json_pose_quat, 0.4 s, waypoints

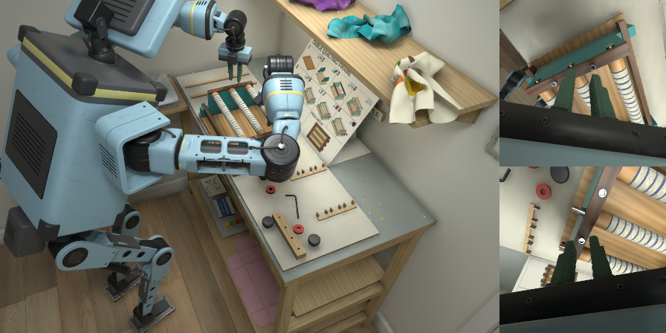R 516 -286 172, -1 1 -100, -27 96 1, 20. L 604 -1 173, 0 0 -100, 51 -86 0, 20. Base. Camera -256 -940 992, 50 49 -71, 72 -69 3
{"right": {"position": [0.516, -0.286, 0.172], "rotation": [0.003, 0.134, -0.991, -0.003], "gripper": 0.020}, "left": {"position": [0.604, -0.001, 0.173], "rotation": [0.002, -0.965, -0.264, -0.001], "gripper": 0.020}, "base": [0.000, 0.000, 0.000]}

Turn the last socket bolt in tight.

{"right": {"position": [0.519, -0.287, 0.172], "rotation": [0.000, 0.247, -0.969, 0.000]}, "left": {"position": [0.613, -0.004, 0.172], "rotation": [0.002, -0.780, -0.626, 0.000]}}
